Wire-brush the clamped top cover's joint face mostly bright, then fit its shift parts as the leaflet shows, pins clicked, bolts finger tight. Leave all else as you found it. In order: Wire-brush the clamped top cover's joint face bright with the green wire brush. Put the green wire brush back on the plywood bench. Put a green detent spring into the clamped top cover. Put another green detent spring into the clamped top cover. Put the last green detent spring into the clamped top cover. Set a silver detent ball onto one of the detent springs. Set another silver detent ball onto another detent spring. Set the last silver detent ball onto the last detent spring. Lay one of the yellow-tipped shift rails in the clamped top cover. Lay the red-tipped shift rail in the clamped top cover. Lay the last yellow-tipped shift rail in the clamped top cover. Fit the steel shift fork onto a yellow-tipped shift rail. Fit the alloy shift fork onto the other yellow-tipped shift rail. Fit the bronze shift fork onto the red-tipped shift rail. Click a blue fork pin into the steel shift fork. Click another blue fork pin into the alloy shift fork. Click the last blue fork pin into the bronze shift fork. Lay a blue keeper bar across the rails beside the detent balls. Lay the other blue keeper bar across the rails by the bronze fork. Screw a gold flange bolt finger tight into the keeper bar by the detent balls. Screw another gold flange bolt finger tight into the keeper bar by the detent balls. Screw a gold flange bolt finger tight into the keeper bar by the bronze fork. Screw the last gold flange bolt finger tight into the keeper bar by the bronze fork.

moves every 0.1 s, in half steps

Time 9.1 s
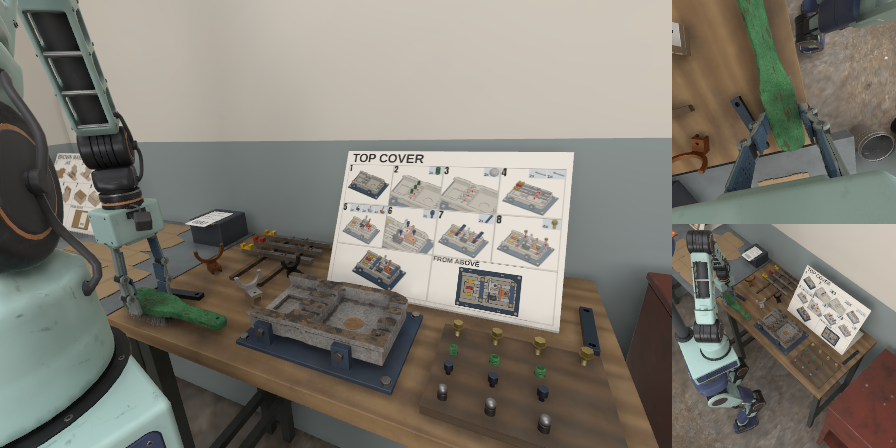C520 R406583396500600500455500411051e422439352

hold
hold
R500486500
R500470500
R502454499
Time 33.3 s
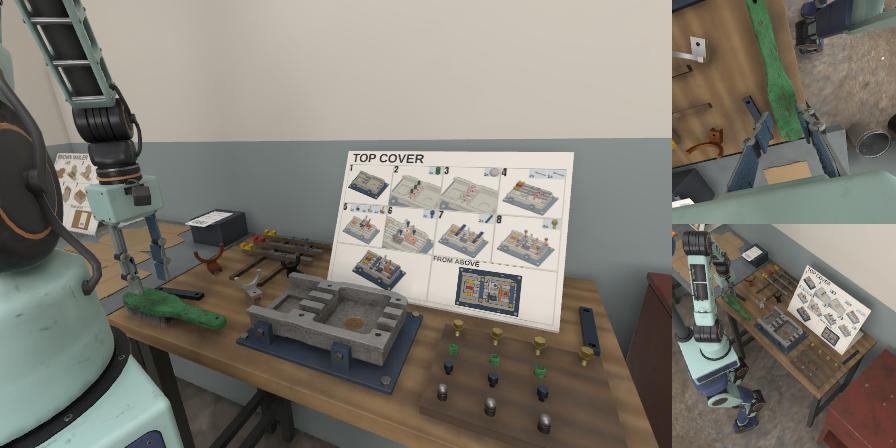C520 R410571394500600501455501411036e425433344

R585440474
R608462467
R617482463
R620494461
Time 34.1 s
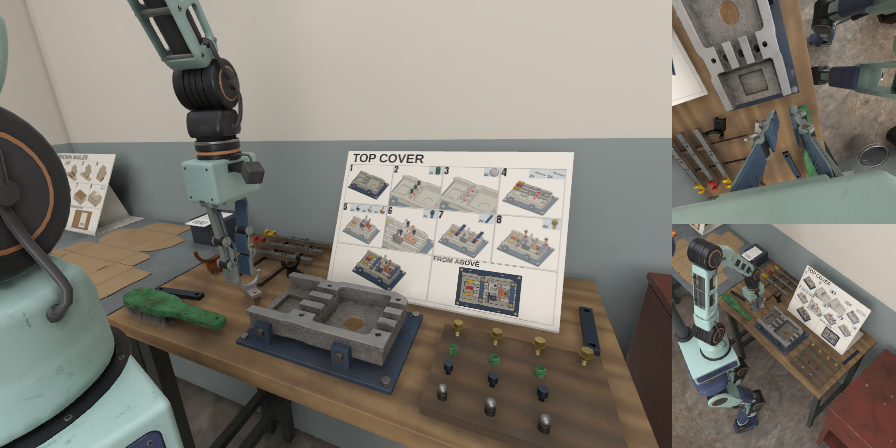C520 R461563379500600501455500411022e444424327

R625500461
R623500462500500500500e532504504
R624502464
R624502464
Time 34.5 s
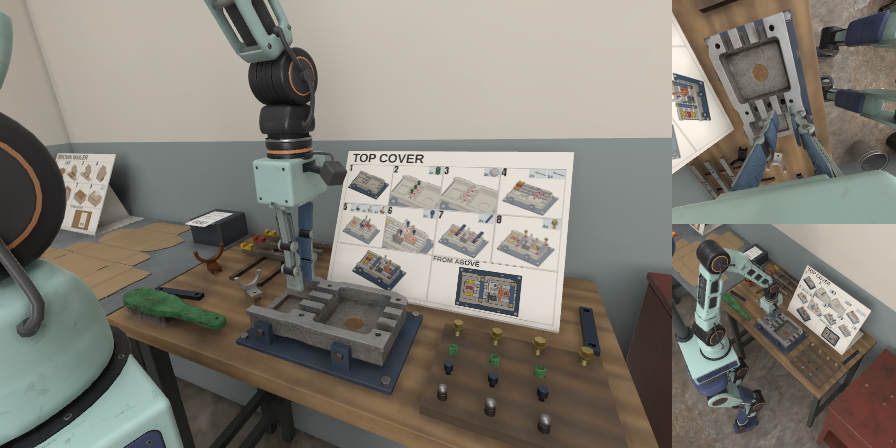C520 R487563370499600501455500411022e452425327

R626502463
R626500463
R621502463
R621504463
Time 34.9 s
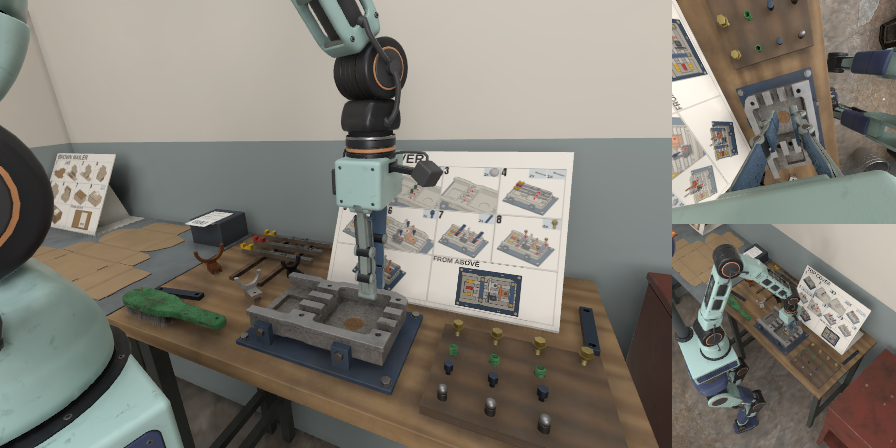C520 R515563362499600501455500411022e464428329

R621510463
R606524467
R587540474e562538521
R558552484
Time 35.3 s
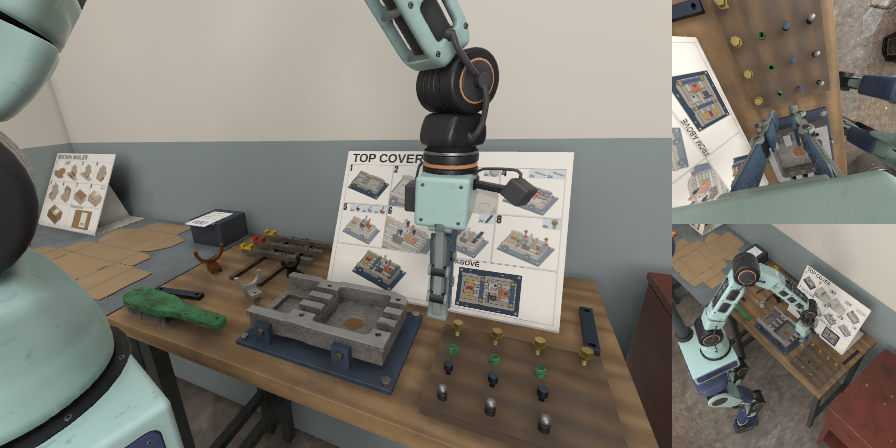C520 R536570355499600500455500411022e479435332

R533554490
R512544497
R502534499
R499518503
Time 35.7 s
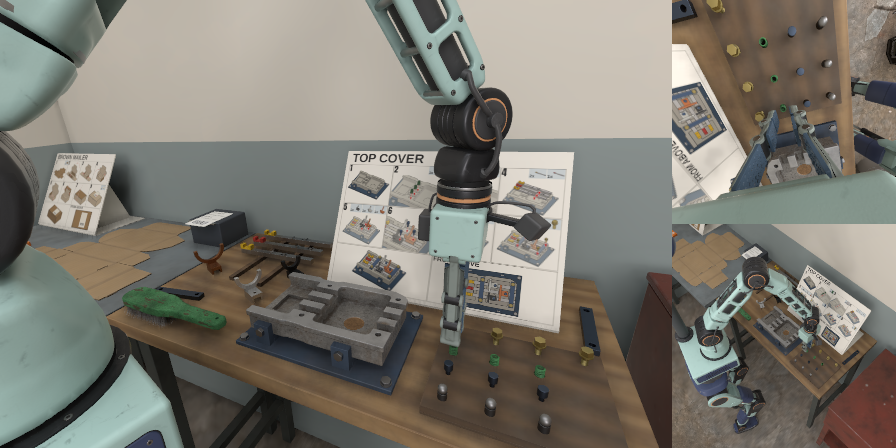C520 R539579354499600500455500411022e486441335

hold
hold
hold
R503510497
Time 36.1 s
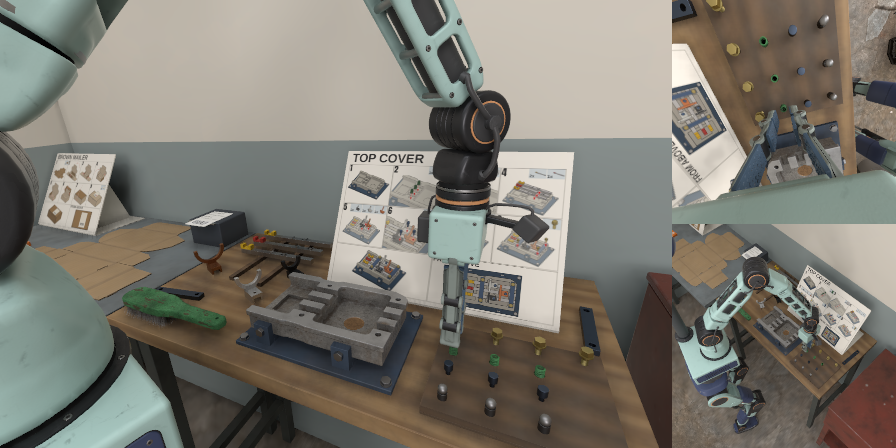C520 R539579354500600500455500411022e486441335

R505520496
R504524498
R503520501
hold
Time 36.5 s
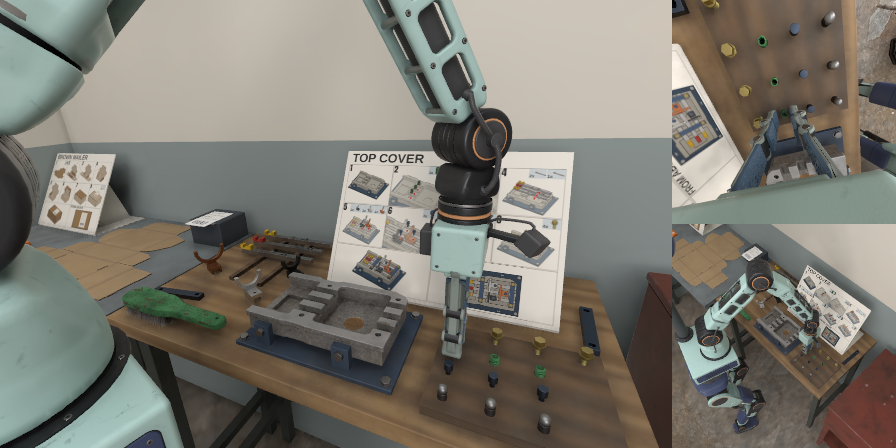C520 R540584354500600500455500411022e489444336

R499504498
hold
R500500500500500500487
hold
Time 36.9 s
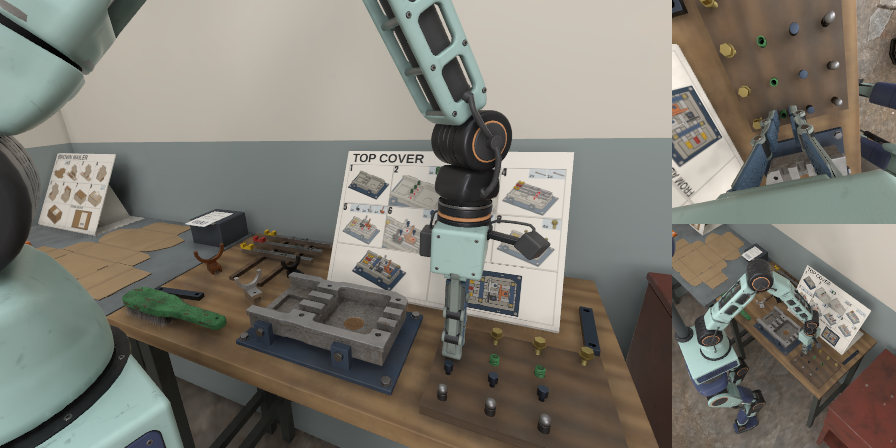C520 R540584354500600500455500411015e490444336

hold
hold
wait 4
R500484500
R498466501
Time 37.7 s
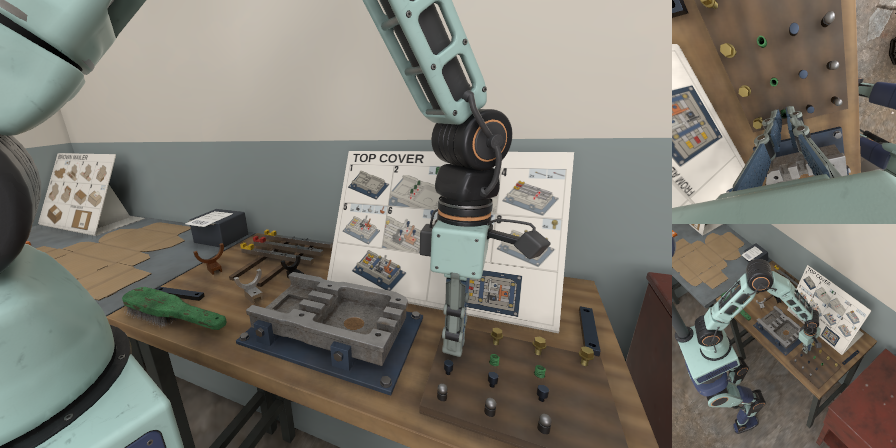C520 R540583354500600500455500411012e489444336

R493448503
R483440505
R458436514
R429436522
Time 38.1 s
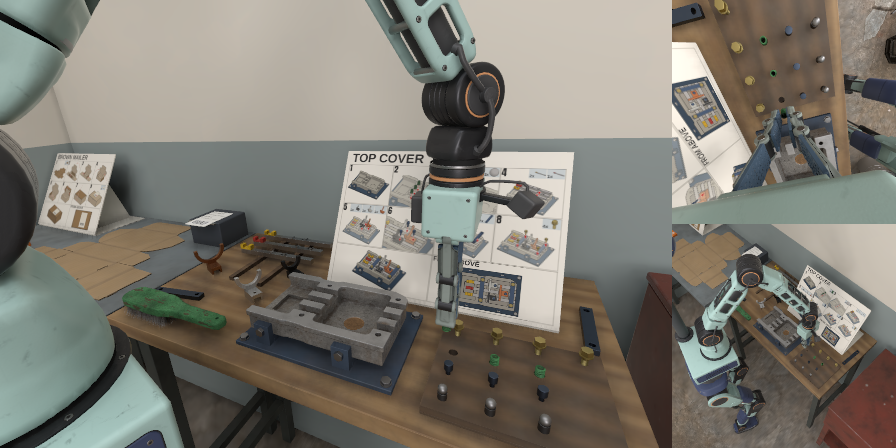C520 R535570355500600501455501411012e480436332

R402452531
R387470536
R379488537e427474492
R379496537
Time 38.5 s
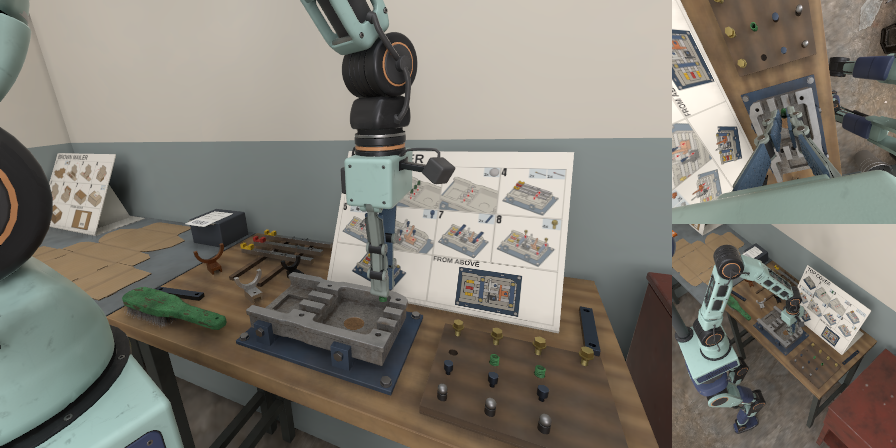C520 R512563363501600501455501411012e463428328

R387500536
R399502533
R416510527
R436518519
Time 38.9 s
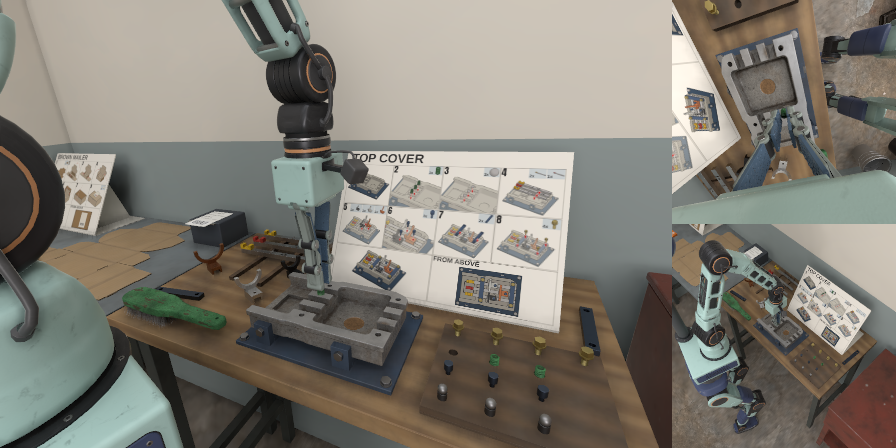C520 R489563370501600500455500411012e454425327

R464524511
R486524504
R498516501
R500506500500498500500
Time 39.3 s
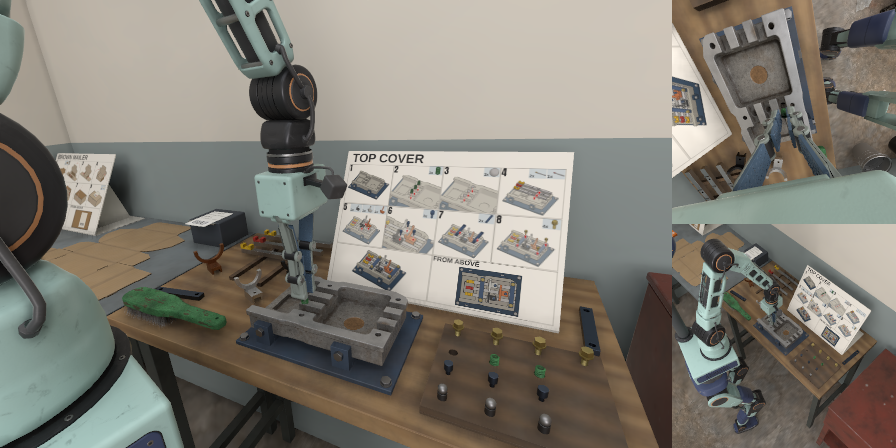C520 R485568371500600500455500411012e454427330

hold
R500500500500500500500
hold
R504506500
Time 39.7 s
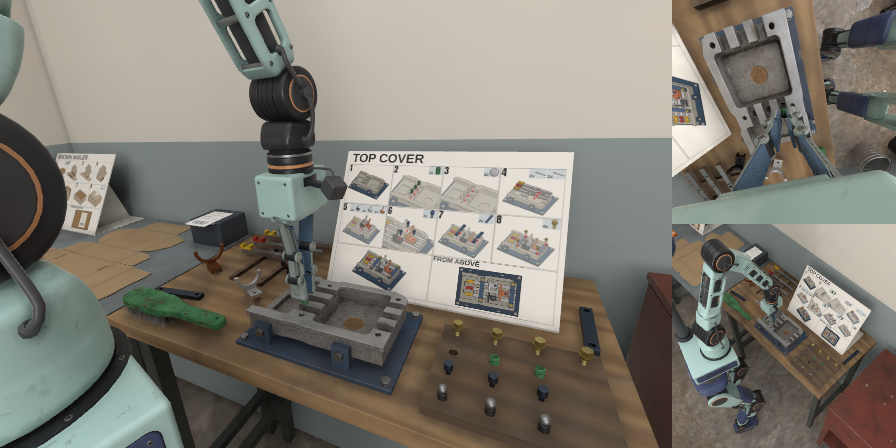C520 R484568371500600500455500411012e454427331

R504512500
R504514500
R502514499
R500514500
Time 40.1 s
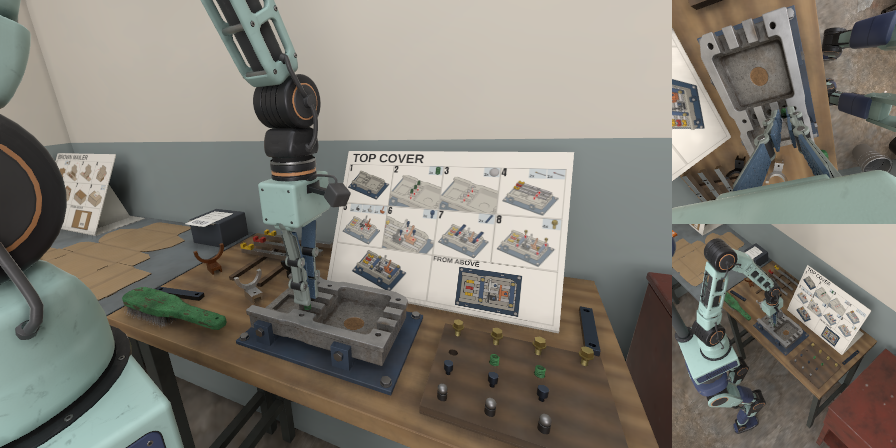C520 R485571371500600500455500411012e456428333

R500514500
R500514500
R499512498
R500508500
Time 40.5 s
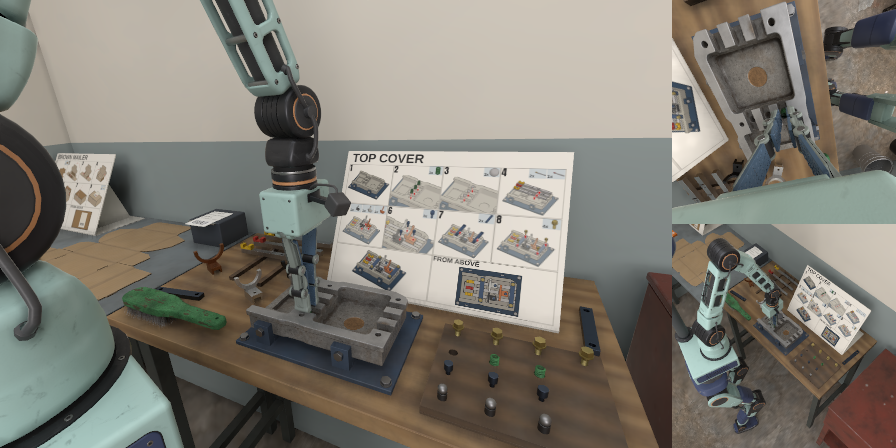C520 R485574371500600500455500411012e457429335

hold
hold
hold
R500500500500500500505
hold
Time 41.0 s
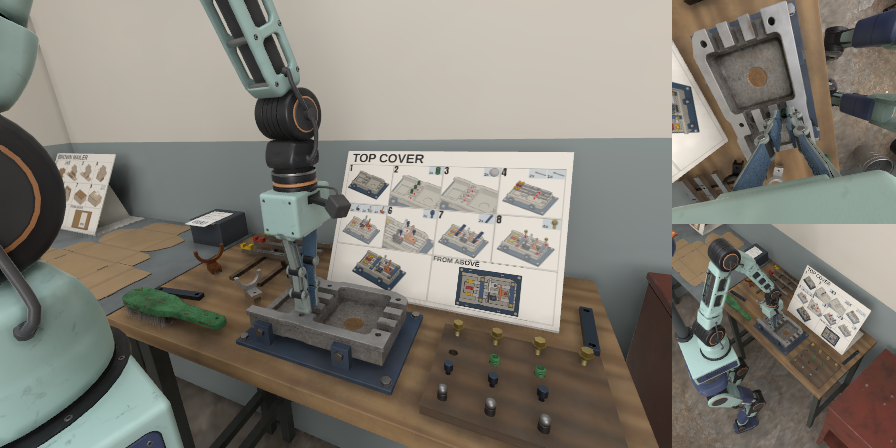C520 R485574371500600500455500411012e457429336

hold
hold
hold
hold
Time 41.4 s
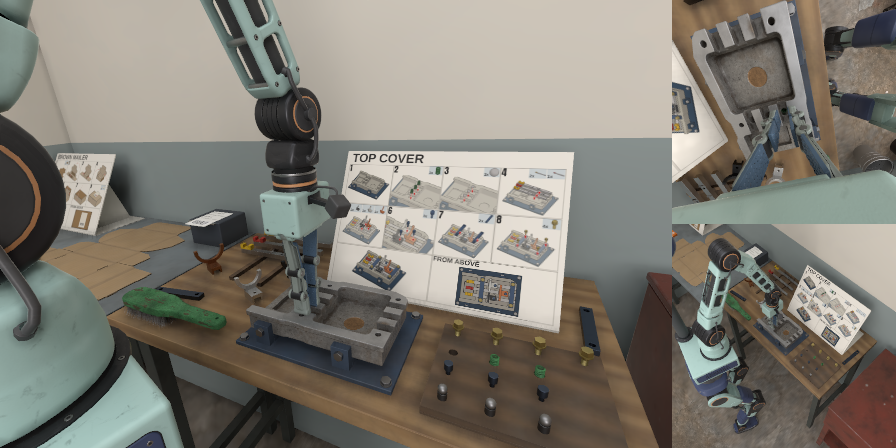C520 R485574371500600500455500411017e457429336

R500486500
R504472498500500500505
R525466492
R551472482
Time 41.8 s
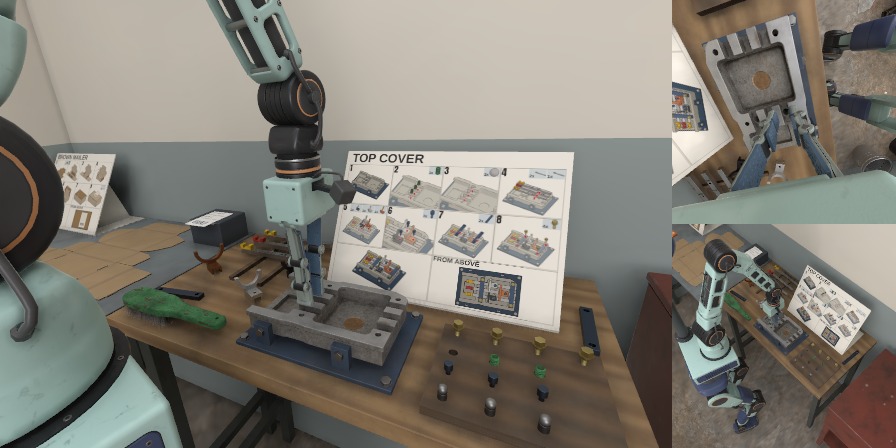C520 R489569370500600500455500411022e456428332

R578484473
R597494467
R608500462
R613502460e551518506
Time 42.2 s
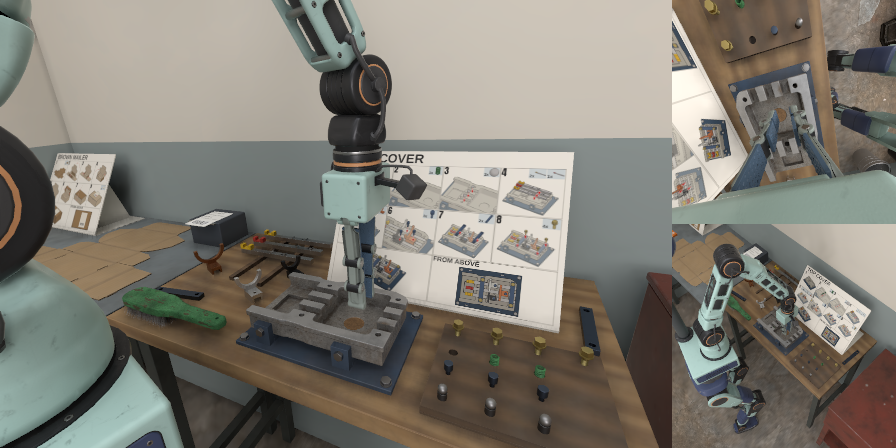C520 R507567363500600500455500411022e464429330

R612500462e551520508
R612500462
R612502461
R612504461
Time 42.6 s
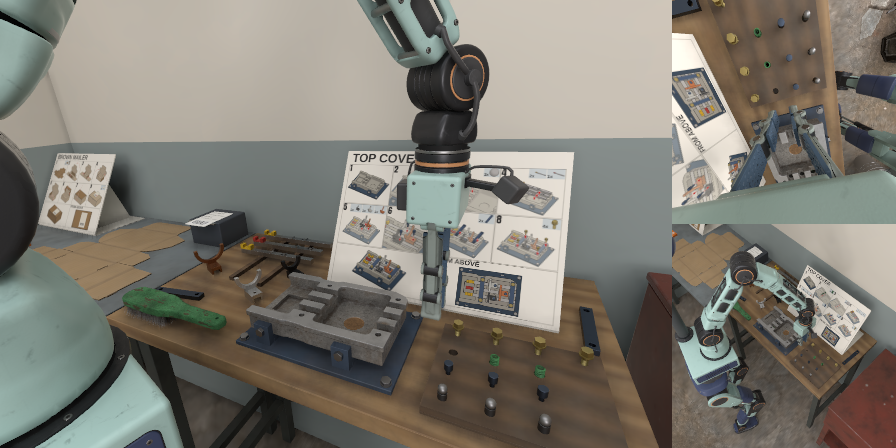C520 R535568353499600500455500411022e477434331

R599512466
R581524471
R557536480
R534542488
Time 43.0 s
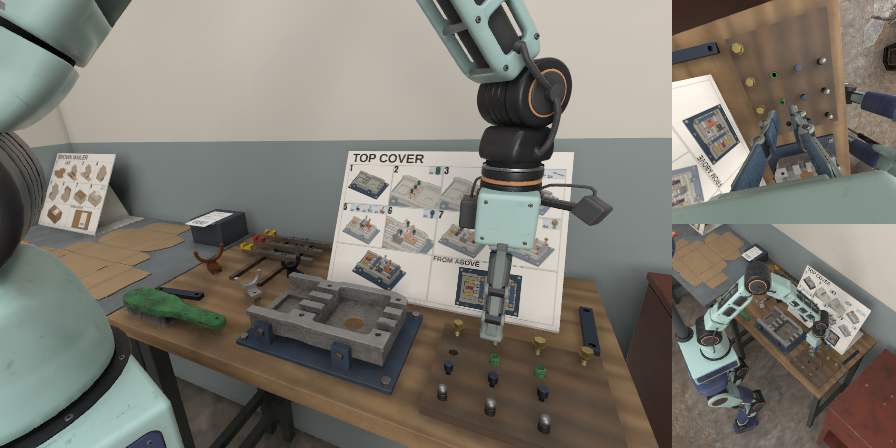C520 R551573348499600500455499411022e490442330

R515538495
R504530498e511516510
R500516500e502508510
hold
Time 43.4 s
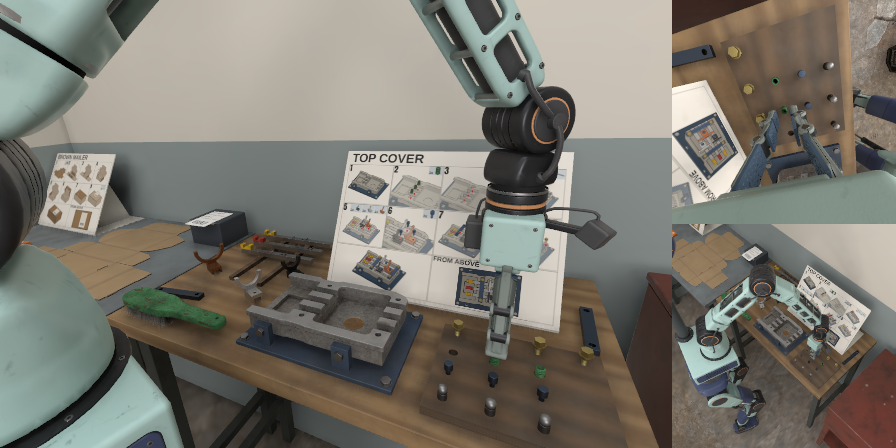C520 R552579347500600500455500411022e493446332

hold
hold
R498510501
R498520501
R500524500
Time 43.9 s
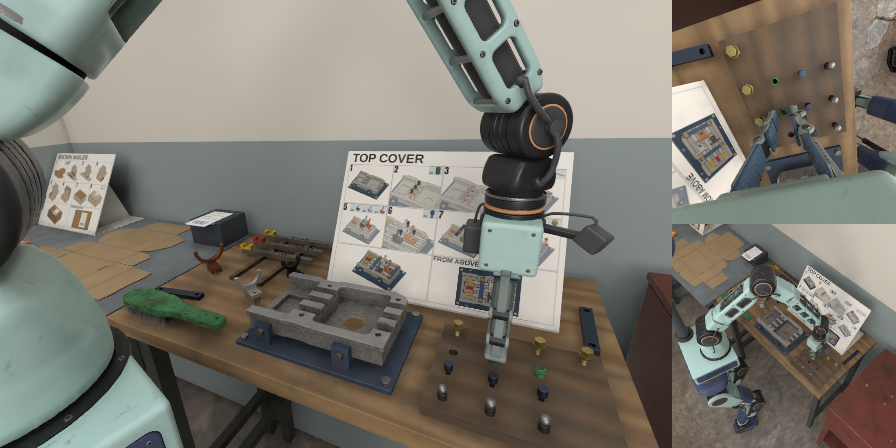C520 R552580347500600500455500411022e494447333

R500520500
hold
R500504500
hold
R500500500500500500487
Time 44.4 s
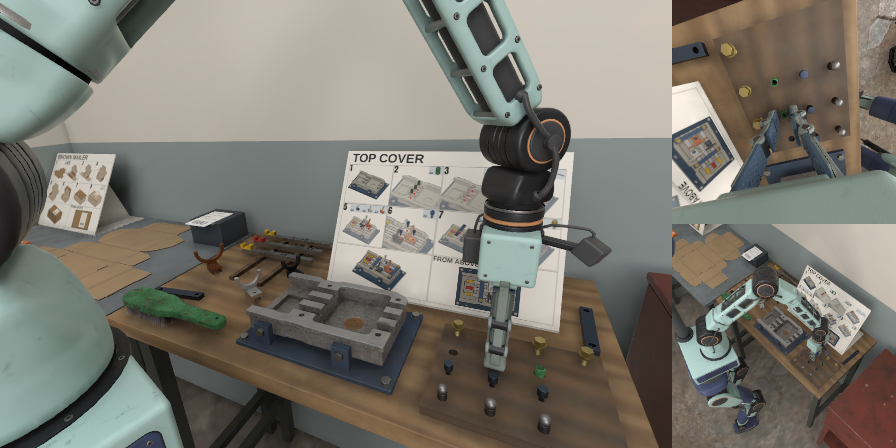C520 R552584347500600500455500411022e496448333

hold
hold
hold
hold
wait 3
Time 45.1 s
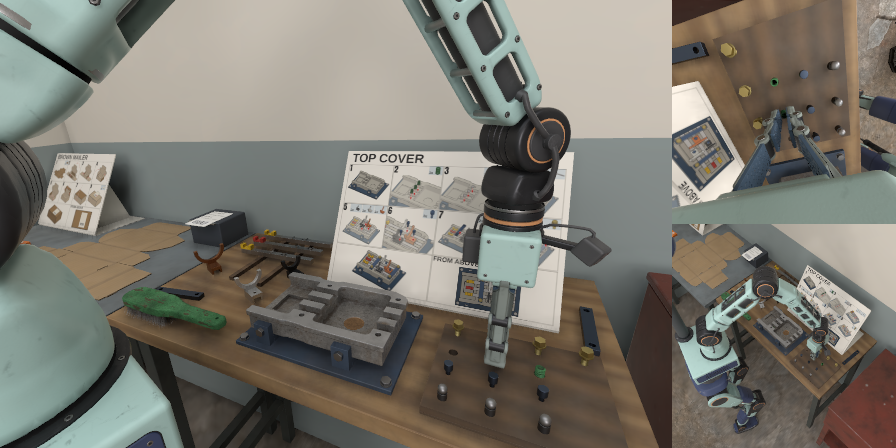C520 R552584347500600500455500411011e496448333

R500484500
R498468501
R493450503
R485440506
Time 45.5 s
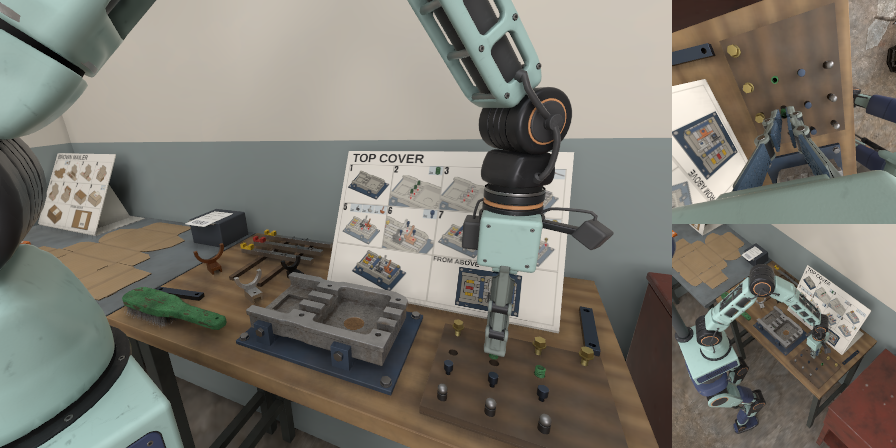C520 R551577348500600500455500411011e492444332

R462434518
R435438532
R410452543
R393470550
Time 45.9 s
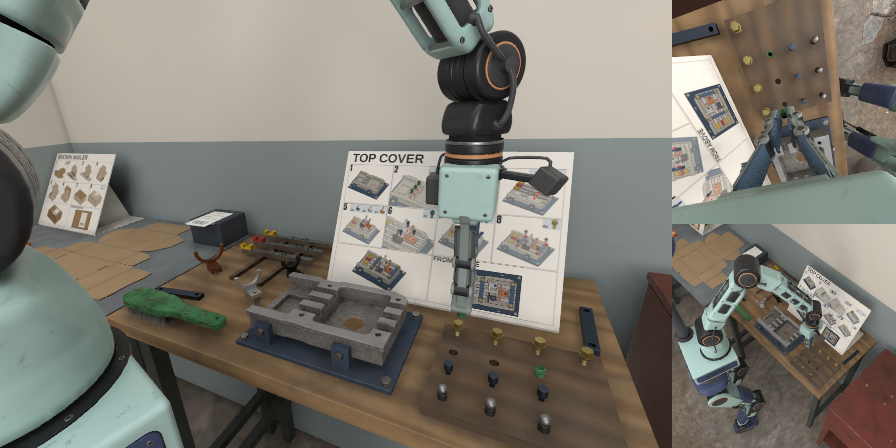C520 R538564354501600500455500411011e479435330

R386486554
R387496555e438478507
R384500554e441482510
R386500554
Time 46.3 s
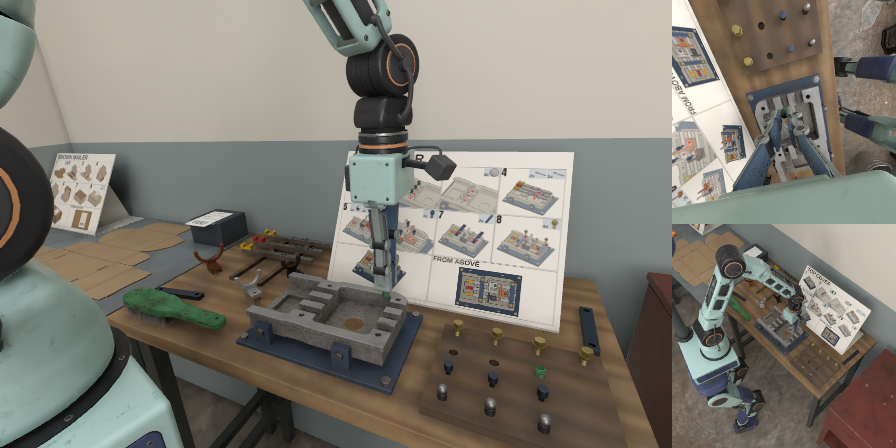C520 R513563366501600500455500411011e464429330

R397500549
R410502543
R424510537
R440518528
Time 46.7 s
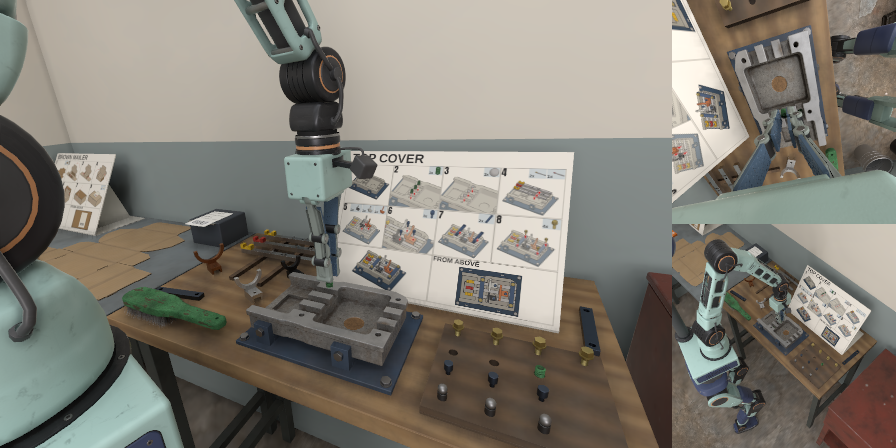C520 R495563375501600500455500411011e456427332

R468524516
R487526506
R498516501
hold
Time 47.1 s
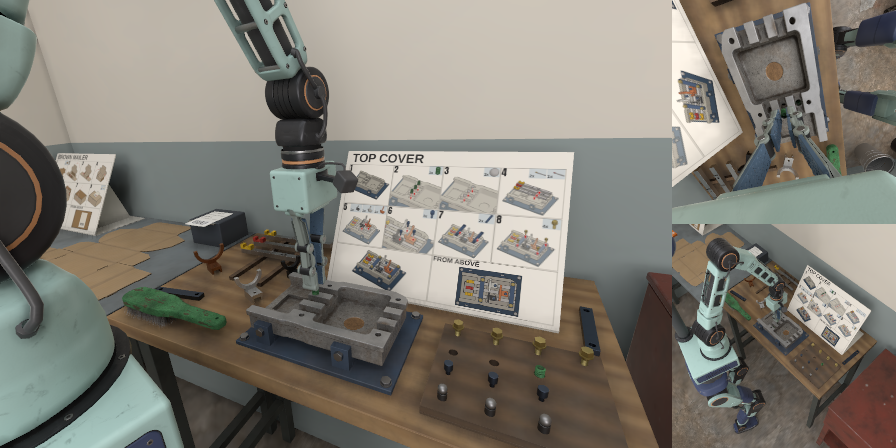C520 R488568378500600500455500411011e456429335

hold
hold
R500506500
R501512497
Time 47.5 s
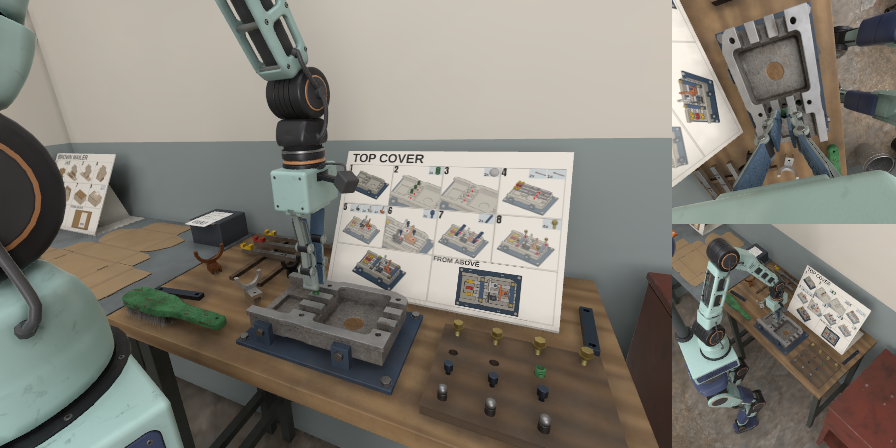C520 R489568378500600500455500411011e457429335

R501516497
R500516500
R500514500
R500514500
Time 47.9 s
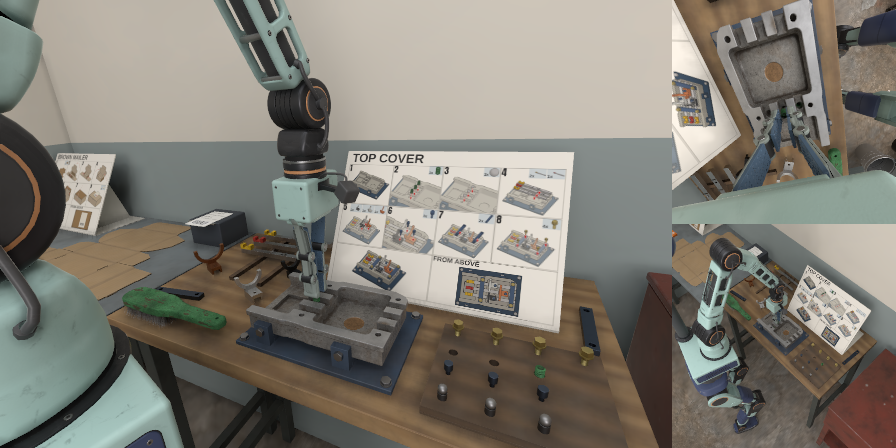C520 R489572378500600500455500411011e458430338

R500514500
R500514500
hold
R500502500
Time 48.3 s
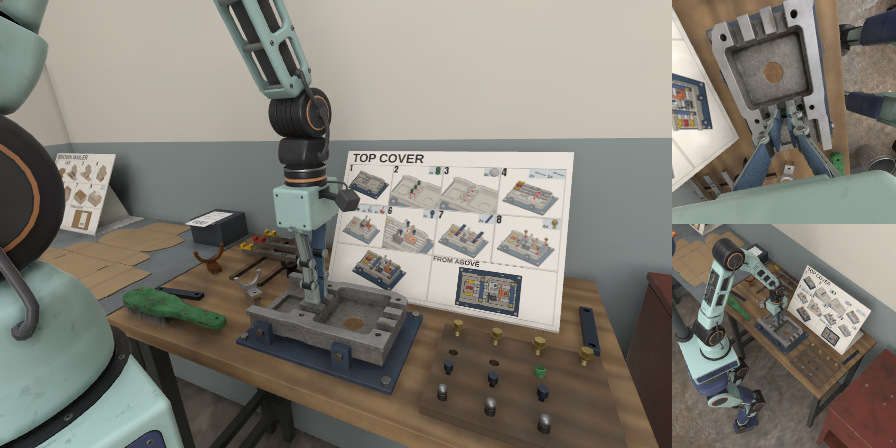C520 R489574378500600500455500411011e459431339

hold
hold
R500500500500500500506
hold
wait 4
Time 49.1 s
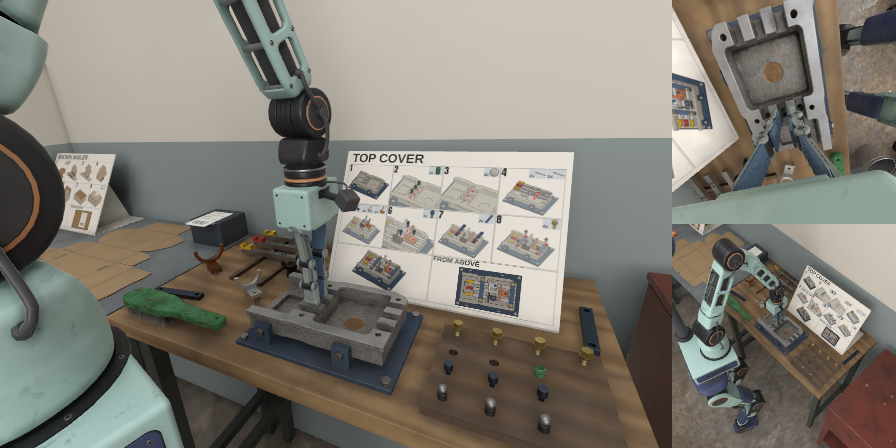C520 R489574378500600500455500411017e459431339

hold
hold
hold
hold
R500486500
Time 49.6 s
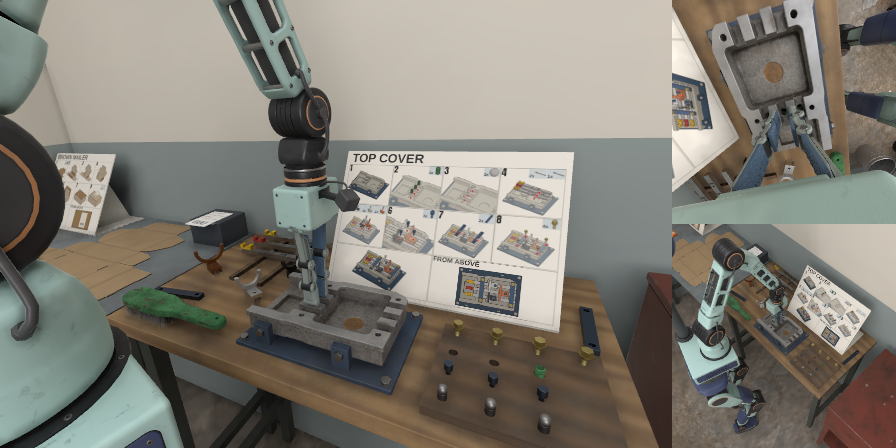C520 R489574378500600500455500411018e459431339

R504472498500500500505
R524466490
R550472479
R575484466
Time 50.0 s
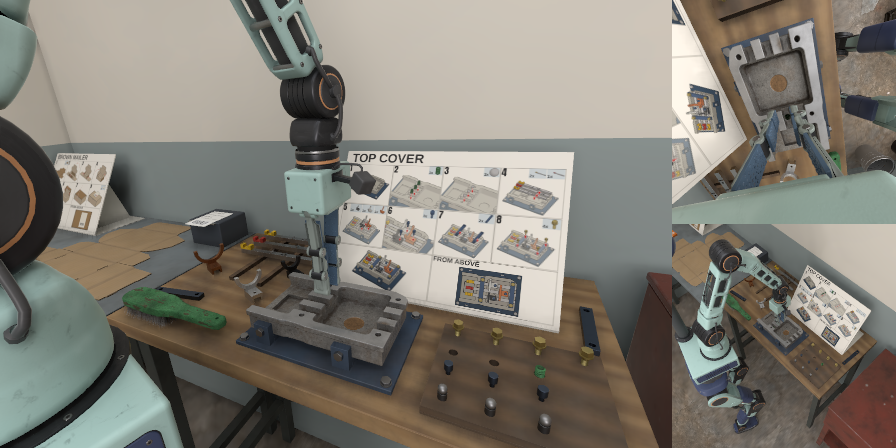C520 R494568375500600500455500411023e459429334

R591496454
R601500452e542512497
R607500450
R609500449
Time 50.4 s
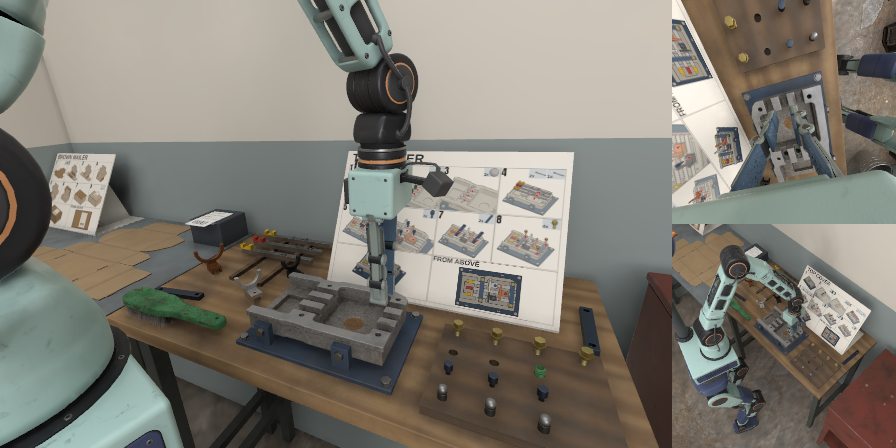C520 R518567363499600500455500411023e469431332

R610502446
R609502449
R607500450
R609500449
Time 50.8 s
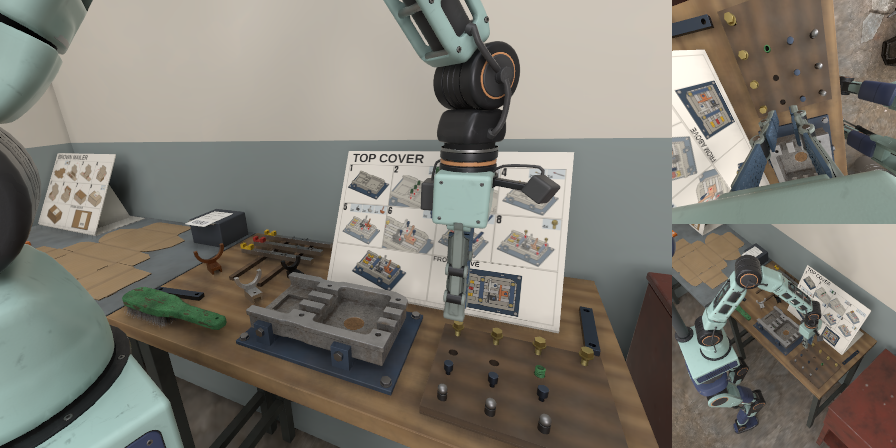C520 R539567353499600500455500411023e482436330

R605504450e556534493
R594512455e555538496
R578524464e552538495
R554536474e545536498
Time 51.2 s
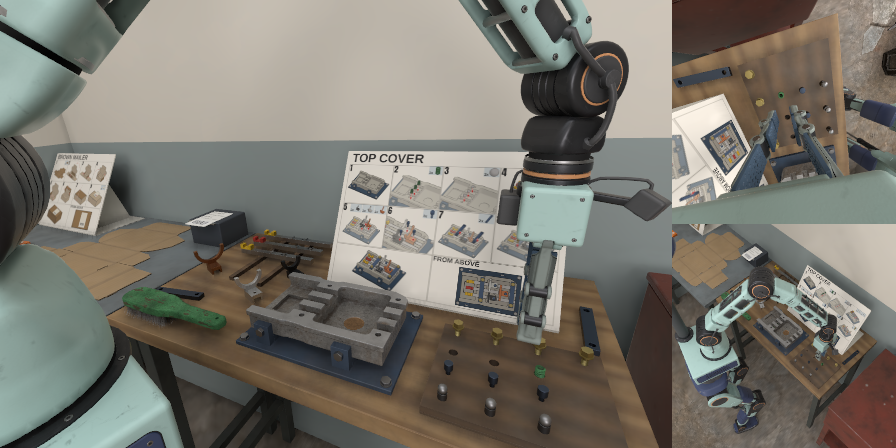C520 R561571343499600500455499411023e494444328

R535544485e536532502
R515538494e523522503
R504528498e512512503
R500516500e505506502
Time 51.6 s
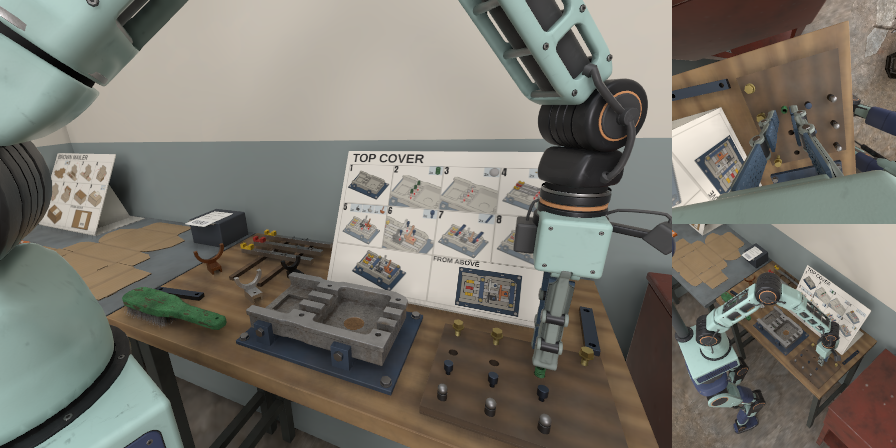C520 R564578341500600500455500411023e500450329

Re500502500
hold
hold
R499510498
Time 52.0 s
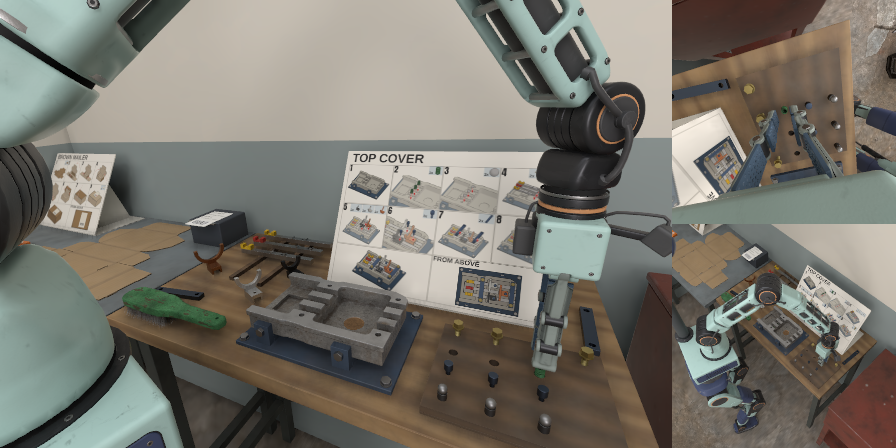C520 R564579341500600500455500411023e500450329

R499520498
R500524500
R500520500
R500512500
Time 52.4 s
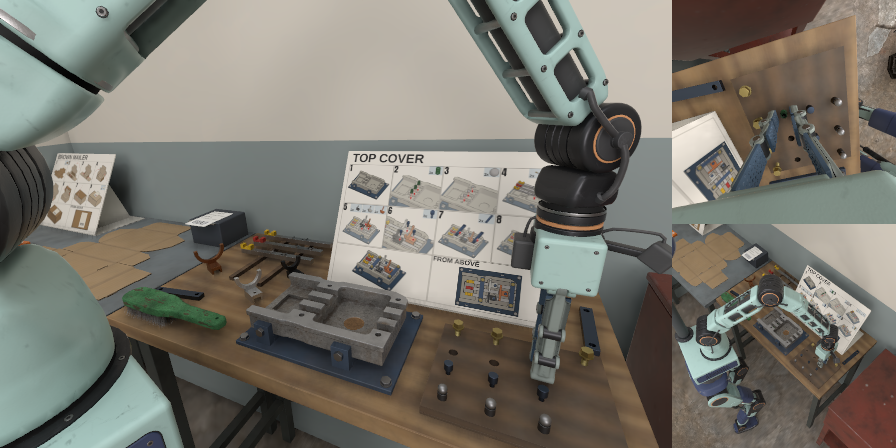C520 R564583341500600500455500411023e502453329

hold
hold
R500498500500500500486
hold
R500500500
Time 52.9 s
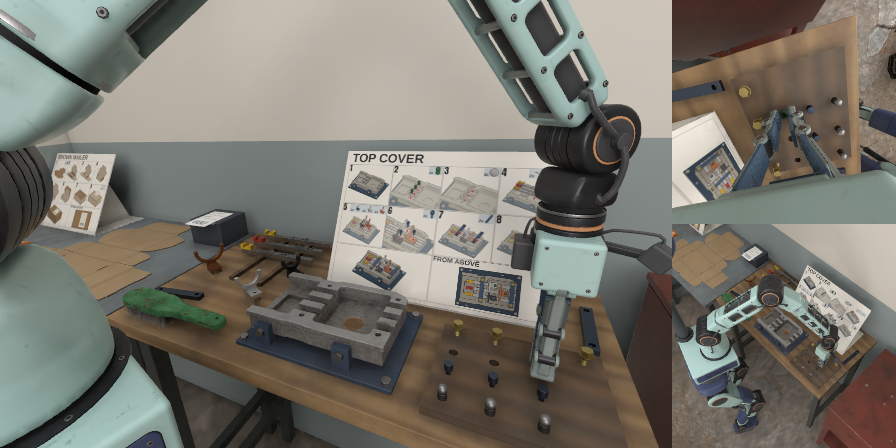C520 R564584341500600500455500411015e503453329

hold
hold
hold
R500486500
R498468501
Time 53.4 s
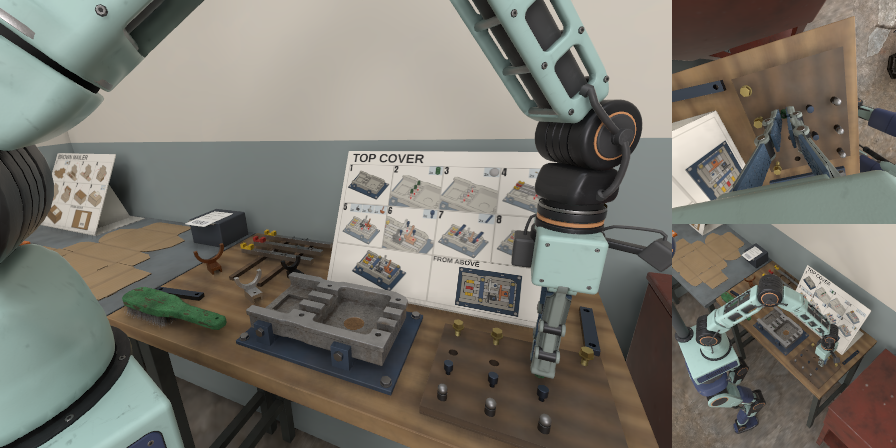C520 R564581341500600500455500411011e502452329

R493450505
R484440509
R462434523
R437436536e435450506
